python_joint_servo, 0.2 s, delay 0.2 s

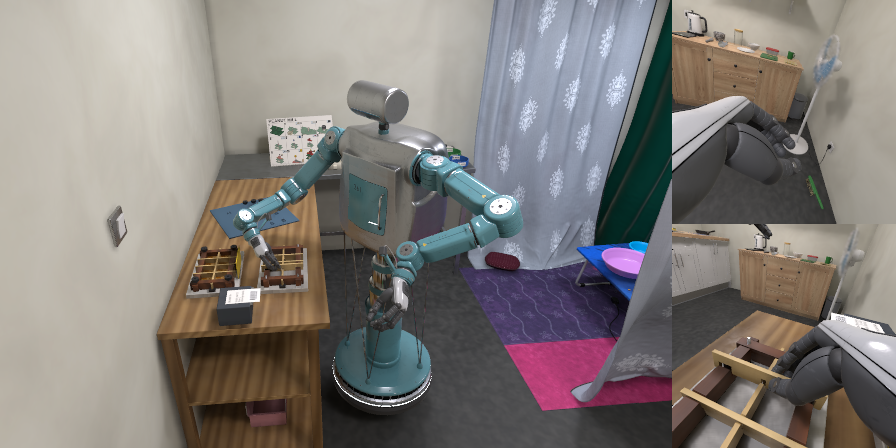R joints 28 32 -24 77 88 -80 -38, 420 -183 65, -42 36 -83, 57 82 7, 1, tips 15 38 123, 21 55 125, 5 54 125. L joints 83 81 -109 122 0 -62 172, 505 423 222, 78 -25 -57, -31 -95 0, 13, tips 15 -33 124, 21 -61 125, 4 -61 125. Torso joints 369. Base. Camera 1194 1092 1020, -57 -68 -47, -76 65 -1
right.servo_j([0.490, 0.552, -0.413, 1.341, 1.535, -1.388, -0.663])
right.gripper.move(0.001)
right.move_thumb(0.015, 0.038, 0.123)
right.move_index(0.021, 0.055, 0.125)
right.move_middle(0.005, 0.054, 0.125)
left.servo_j([1.456, 1.418, -1.910, 2.134, 0.003, -1.085, 3.007])
left.gripper.move(0.013)
left.move_thumb(0.015, -0.033, 0.124)
left.move_index(0.021, -0.061, 0.125)
left.move_middle(0.004, -0.061, 0.125)
torso.move(0.369)
base.move(0.000, 0.000, 0.000)

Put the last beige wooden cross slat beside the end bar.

right.servo_j([0.483, 0.546, -0.410, 1.324, 1.541, -1.381, -0.689])
right.gripper.move(0.000)
right.move_thumb(0.015, 0.050, 0.119)
right.move_index(0.020, 0.046, 0.122)
right.move_middle(0.005, 0.049, 0.122)
left.move_middle(0.004, -0.060, 0.125)
